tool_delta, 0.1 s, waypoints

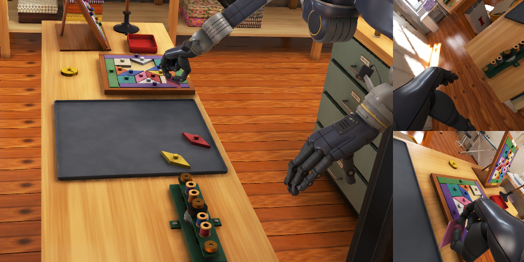R 5 766 1673, -5 100 3, -81 -6 58, 2, tips 18 34 106, 19 58 108, 7 44 66, -10 41 59, -21 40 53. L 281 575 890, 0 100 0, 97 0 23, 96, tips 15 12 123, 21 -106 124, 4 -106 125, -13 -107 122, -28 -104 102. Base. Camera 827, 5 49 87, 99 -10 0

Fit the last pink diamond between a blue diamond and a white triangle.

R473542502500499518498t500502499i501496498m500500500r500500500l500500500 L500500500500500500500 B500500500
